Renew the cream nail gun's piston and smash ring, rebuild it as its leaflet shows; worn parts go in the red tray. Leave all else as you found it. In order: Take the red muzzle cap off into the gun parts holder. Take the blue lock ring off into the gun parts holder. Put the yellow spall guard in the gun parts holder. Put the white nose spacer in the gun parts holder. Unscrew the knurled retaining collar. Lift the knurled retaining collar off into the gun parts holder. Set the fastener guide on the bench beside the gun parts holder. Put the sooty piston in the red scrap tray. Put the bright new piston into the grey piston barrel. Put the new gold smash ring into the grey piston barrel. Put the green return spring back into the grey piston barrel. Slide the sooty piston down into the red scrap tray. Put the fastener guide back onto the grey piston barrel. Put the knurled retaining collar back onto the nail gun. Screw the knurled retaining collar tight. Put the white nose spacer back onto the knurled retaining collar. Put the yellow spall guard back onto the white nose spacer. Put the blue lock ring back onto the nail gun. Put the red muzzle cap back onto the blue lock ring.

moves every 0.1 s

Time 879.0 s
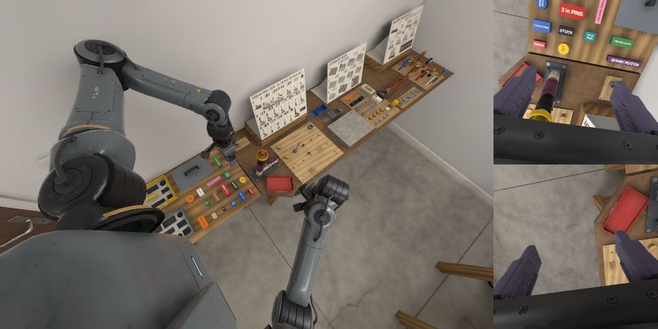C566 R561669280500600500441500581094e531643200 L478668333500600500441500581094e413570347

hold
R500497500 L500497500
R500490500e500491500 L500490500e500491500
R500484500e500482500 L500484500e500482500
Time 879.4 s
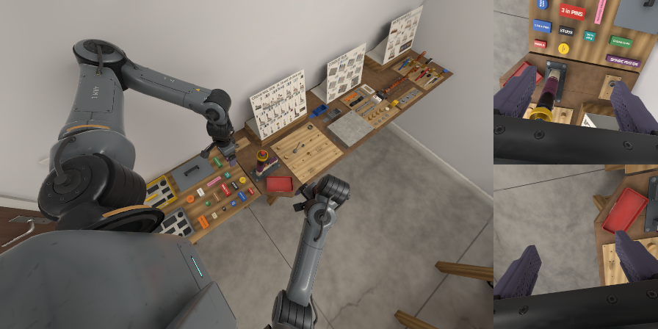C566 R560669281500600500442500581094e530644202 L477668335500600500442500581094e412570349

R500482501e499479499 L500482500e501480500
R500487500e499484499 L500486500e501485500
R500493499 L500493500e501493500
hold
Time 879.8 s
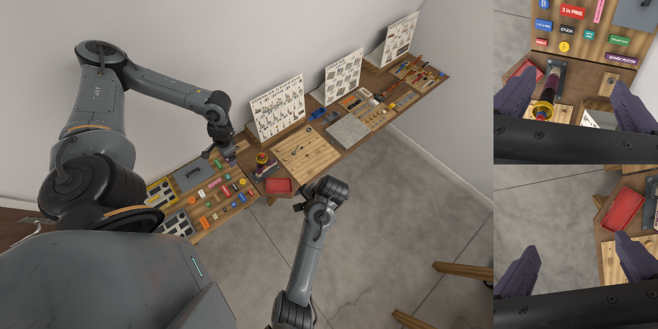C566 R562670281500600500441500581094e532644200 L479669334500600500441500581094e414571348

hold
hold
hold
R510500495500503500500
R521500489500506500500
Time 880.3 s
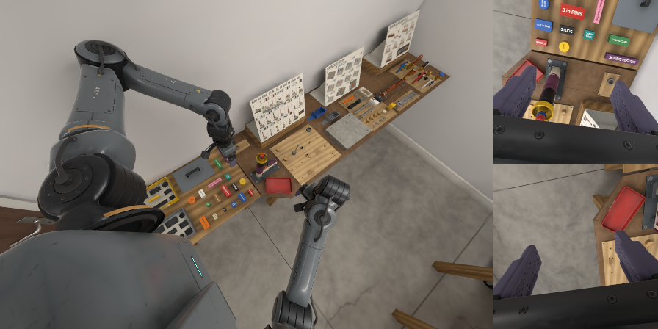C566 R564670280500600500443500582094e532644200 L479669334500600500441500581094e414571348

R533500482500508500500
R540500477500510500500
R543500473500512500500
R543500472500513500500
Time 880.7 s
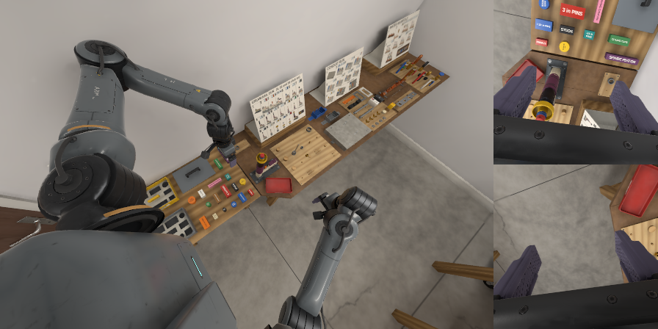C566 R580670270500600500456500590094e537644196 L479669334500600500441500581094e414571348

R542500470500512500500
R540499468500512499500
R538500466500512499500
R537500464499512500500
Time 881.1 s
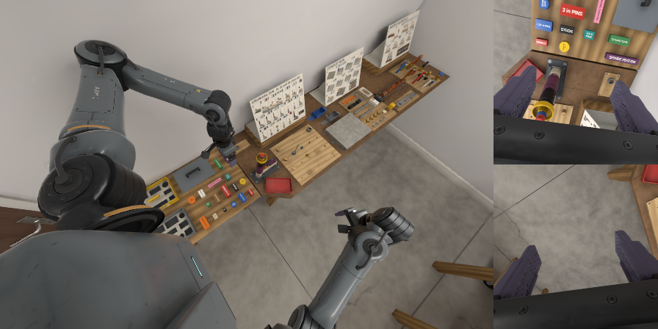C566 R598670256500600501474499596094e543644191 L479669334500600500441500581094e414571348

R535500463499512500500
R534500461500512500500
R531500459500512500500
R529500458500512499500
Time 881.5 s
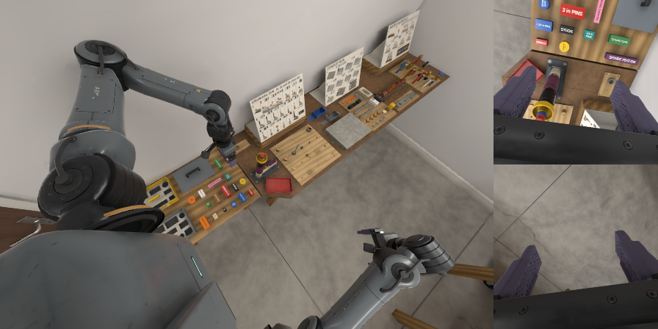C566 R613670239499600500492500600094e547644185 L479669334500600500441500581094e414571348

R527500457500512499500
R525500456499512500500
R524500455499512500500
R522500456500511500500e503500488
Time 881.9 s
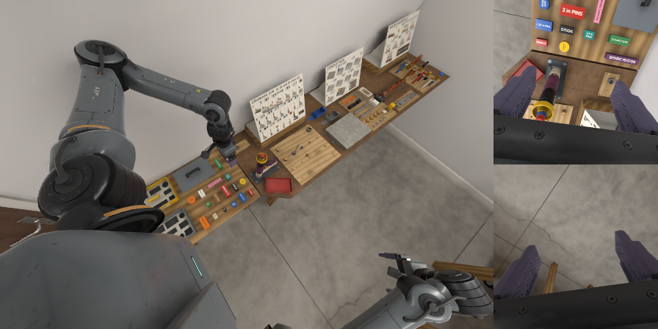C566 R625670219500600500511500599094e550644178 L479669334500600500441500581094e414571348

R517500463500509500500e502501492
R511500474500507500500
R506500487
R502500496
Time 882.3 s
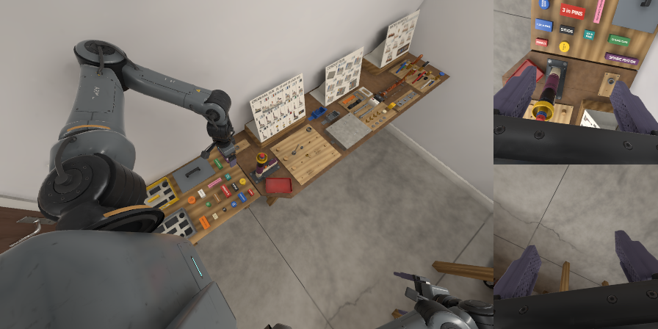C566 R630670207500600501521499598094e551643175 L479669334500600500441500581094e414571348

hold
hold
hold
B502498502
B504495505
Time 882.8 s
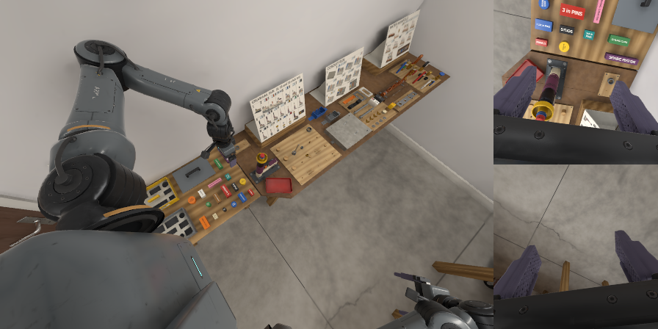C566 R630670207500600500521500598094e551643175 L479669334500600500441500581094e414571348

B507492509
B510489513
B514485517
B517481520
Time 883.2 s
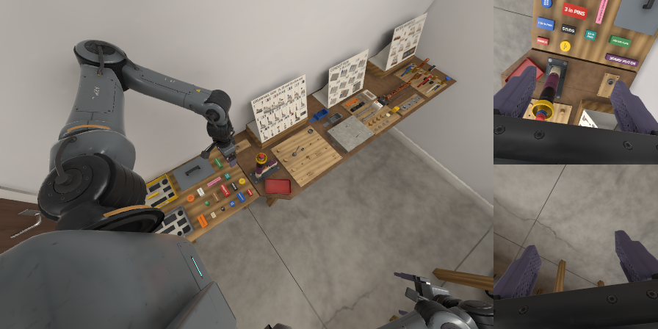C566 R631667209500600500519500598094e553640175 L478666333500600500440500580094e413568346

B519478523
B522476527
B525473531
B528470534
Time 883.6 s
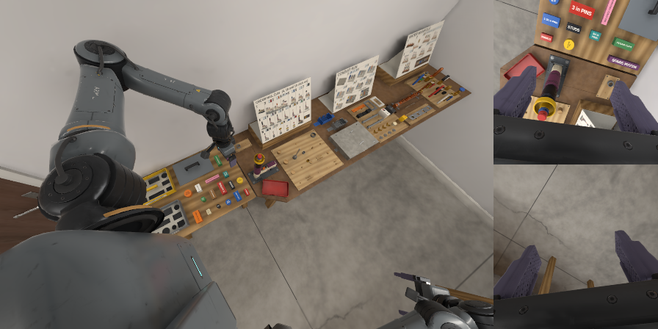C566 R632668207500600500519500598094e554641174 L479667332500600500440500580094e414569345

B530467537
B532465539
B535463542
B538461545
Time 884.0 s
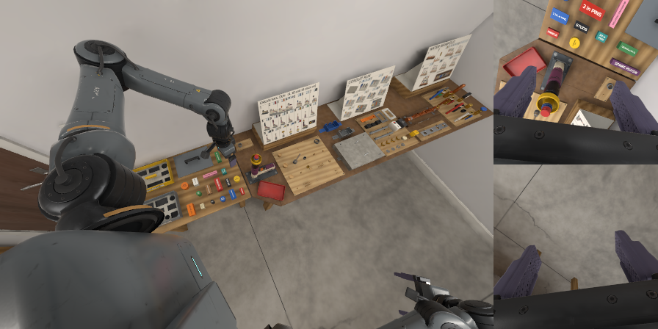C566 R631667209500600500518500598094e554641175 L477666332500600500439500579094e411568344

B540458547
B541456550
B543455552
B545453554
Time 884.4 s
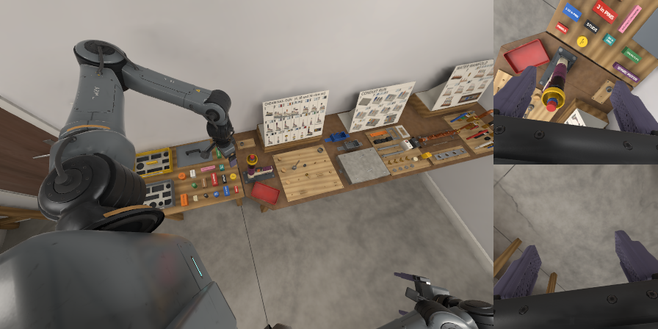C565 R626672212500600500520500598094e547646179 L475672338500600500441500581094e409574352

B547451555
B548450557
B549450558
B550449559
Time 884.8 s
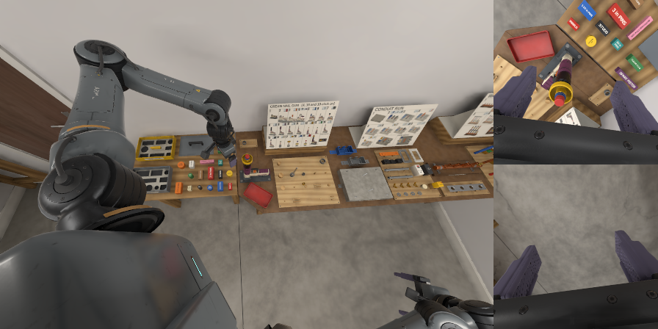C566 R634668214500600500518500598094e556642179 L479667336500600500439500579094e413569348

B550448560
B551448560
B552447561
B552447561
